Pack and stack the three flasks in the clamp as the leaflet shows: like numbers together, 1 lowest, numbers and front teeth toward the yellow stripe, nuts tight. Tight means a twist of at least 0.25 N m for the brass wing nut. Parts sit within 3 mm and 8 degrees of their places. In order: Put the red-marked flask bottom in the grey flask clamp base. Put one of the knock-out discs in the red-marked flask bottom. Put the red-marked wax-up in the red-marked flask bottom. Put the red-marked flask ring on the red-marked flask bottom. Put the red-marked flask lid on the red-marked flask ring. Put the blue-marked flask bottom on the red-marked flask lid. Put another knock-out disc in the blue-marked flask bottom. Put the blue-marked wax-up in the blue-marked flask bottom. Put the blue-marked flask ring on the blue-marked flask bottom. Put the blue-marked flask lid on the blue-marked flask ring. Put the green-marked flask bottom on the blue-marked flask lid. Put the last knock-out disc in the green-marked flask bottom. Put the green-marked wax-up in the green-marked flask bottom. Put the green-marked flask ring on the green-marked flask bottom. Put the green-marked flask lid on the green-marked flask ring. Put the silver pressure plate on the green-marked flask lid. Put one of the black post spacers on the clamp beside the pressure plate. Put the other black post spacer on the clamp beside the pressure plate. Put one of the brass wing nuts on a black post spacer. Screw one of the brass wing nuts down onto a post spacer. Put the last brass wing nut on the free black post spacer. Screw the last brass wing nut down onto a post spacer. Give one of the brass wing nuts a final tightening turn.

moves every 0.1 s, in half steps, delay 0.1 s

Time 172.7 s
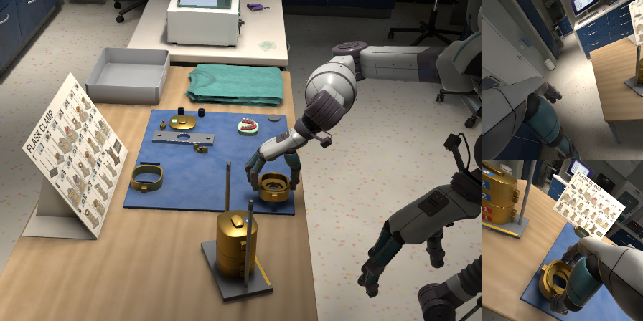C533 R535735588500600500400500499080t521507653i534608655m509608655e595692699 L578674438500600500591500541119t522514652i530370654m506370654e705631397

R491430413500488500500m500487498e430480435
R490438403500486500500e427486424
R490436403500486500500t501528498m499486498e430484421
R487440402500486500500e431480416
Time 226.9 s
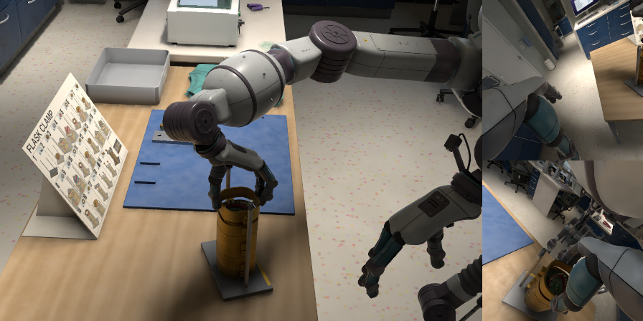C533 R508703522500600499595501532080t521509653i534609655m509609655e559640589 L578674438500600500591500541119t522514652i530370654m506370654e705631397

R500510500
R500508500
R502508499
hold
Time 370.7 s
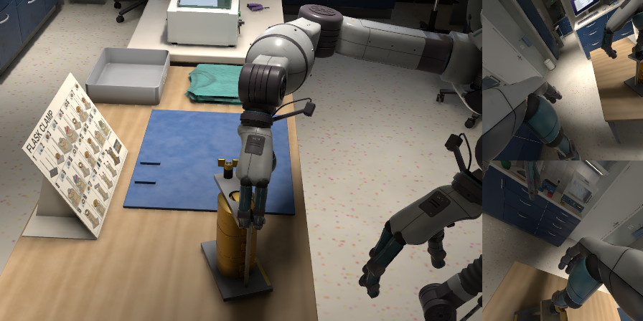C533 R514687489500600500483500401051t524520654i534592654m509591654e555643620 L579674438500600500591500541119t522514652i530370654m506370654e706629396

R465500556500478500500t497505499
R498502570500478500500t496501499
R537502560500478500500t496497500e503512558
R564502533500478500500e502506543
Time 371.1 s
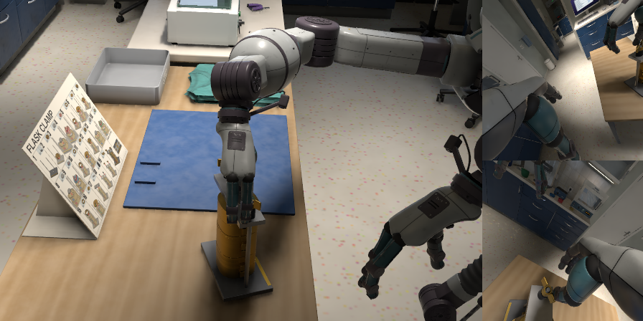C533 R509687497500600500496500400042t522529653i534592654m509591654e555647624 L578674437500600500591500541119t522514652i530370654m506370654e706629396

R572500489500478500500t500495500e500502506
R555496452500478500500t502497500
R518502434501478498500t502499500
R481504437501478498500t503502500
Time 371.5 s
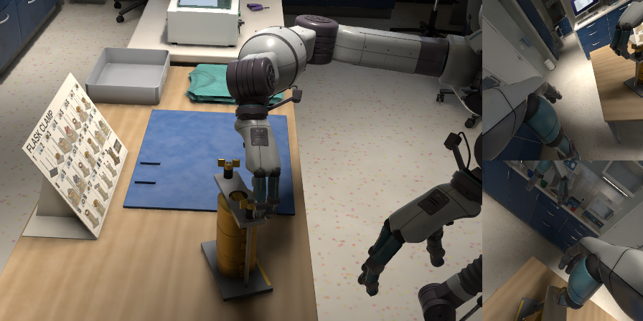C533 R522687496499600500514500401050t519521653i534592654m509591654e555648622 L578674438500600500591500541119t522514652i530370654m506370654e705629397

R452504466501478498500t502504500
R440502501500478500500t498505500
R452500542500478500500t496503500e498506488
R478502565501478502500e500506527
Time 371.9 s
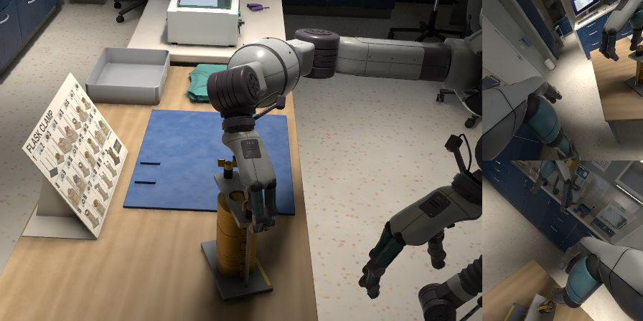C533 R515687490501600500528500404045t525526653i534592654m509591654e555651612 L578674437500600500591500541119t522514652i530370654m506370654e706630396

R515502564501478502500t496496501e499508546
R543500548500478500500t499495501e501508546
R540502523t501495501
hold
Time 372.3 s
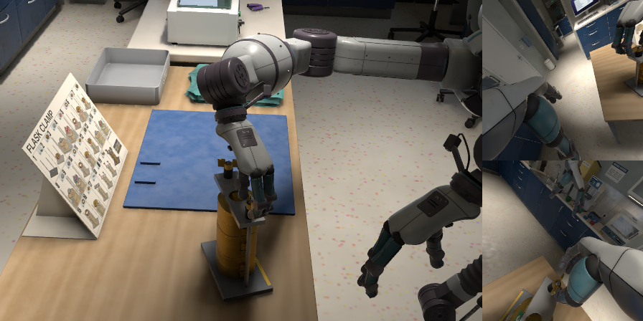C533 R517687502500600500544500410047t517524653i534592654m509591654e555652620 L578674438500600500591500541119t522514652i530370654m506370654e706630397

Rt505499500
Rt506501500
R500500500500496500500t505503500i500499500m500499500
R501500504500482500500t504502500i500495500m500495500
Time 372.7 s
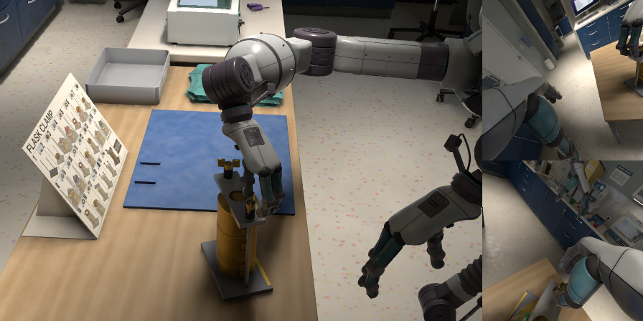C533 R518687502500600500544500410050t517521653i534592654m509591654e555652620 L578674438500600500591500541119t522514652i530370654m506370654e706630397

R500502506500470500500i500492500m500492500
R497502503499476498500i500490500m500490500
R492502502t502510498i500499499m500499499
R493502504t502525495i499493498m499494497
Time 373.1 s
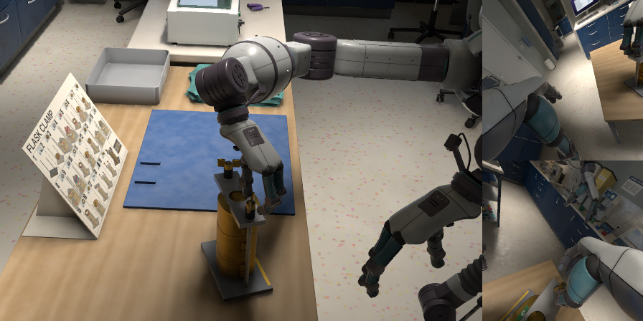C533 R518688503500600499558499419040t521523653i534583655m509583654e554654615 L578674438500600500591500541119t522514652i530370654m506370654e706630397

R493502504t503537490i498488496m499489495
R495500504t504535489i498486496m499486495
R498500499t504528491i499489497m500489497
Rt503519494i500494499m500492498
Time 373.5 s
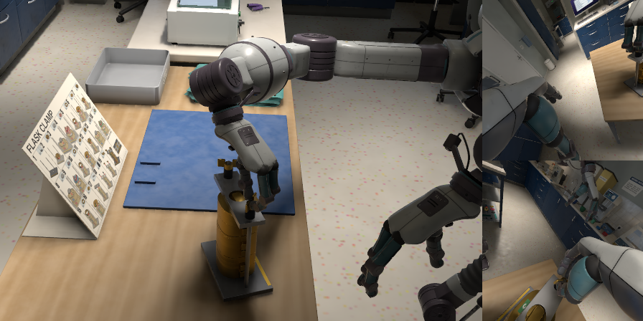C533 R516688505501600500558499419007t522546649i532571650m508576651e554654615 L578674438500600500591500541119t522514652i530370654m506370654e705630397

R503500497t501511497i500499501m500493499
R503500497t500508498i500502502m500495499
Rt500503499i501505502m500497500
Rt499499500i501506502m500499500
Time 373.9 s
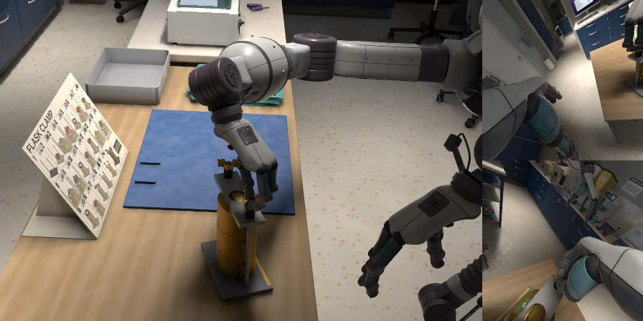C533 R516688504501600500558499419005t522546650i532569651m509575652e554654615 L578674438500600500591500541119t522514652i530370654m506370654e706630397

Rt499497501i501506502m500501501
R501502498502504499500t499495502i501505502m500503501
R501502498502520499500t500497501i500502501m500501501
R499502498501540502500t501498501i500501501m500501501
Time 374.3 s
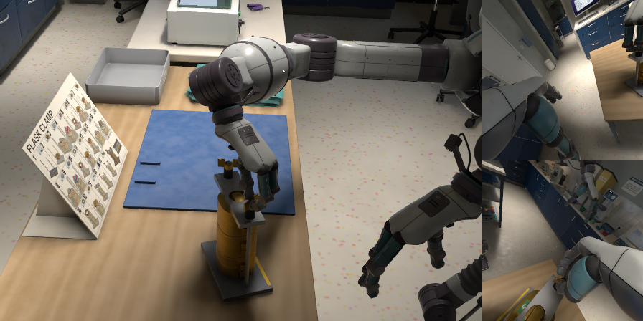C533 R516688504501600500556500417015t521541652i533576654m509576653e554654616 L578674438500600500591500541119t522514652i530370654m506370654e706630397

R499500498501560502500t500494502i500504501m500504502
R501500502500500500500t500494502
Rt500495501
Rt500499500m500501500
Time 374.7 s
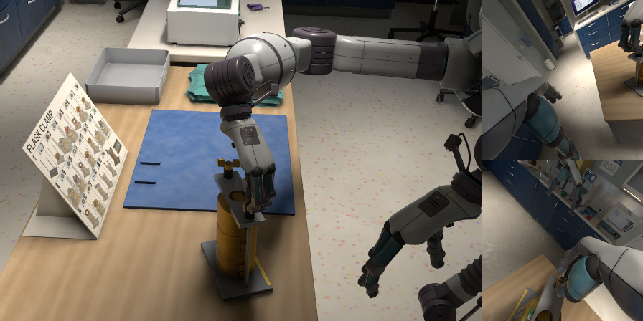C533 R517688504500600501545501411024t521535654i533580655m509580655e554655619 L579674438500600500591500541119t522514652i530370654m506370654e706630397

hold
Rt500501500
hold
R501498502500494500500t500501500e500494494
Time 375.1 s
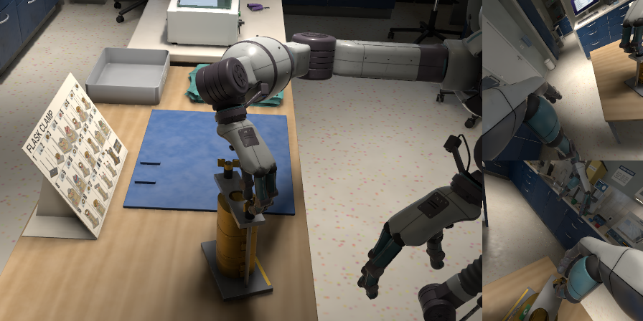C533 R516688504500600501546501411025t521535654i533580655m509581655e554655619 L578674438500600500591500541119t522514652i530370654m506370654e706630397

R499500498500484500500e499492482
R499496498500472500500
R498490501500464500500
R498468501500476500500
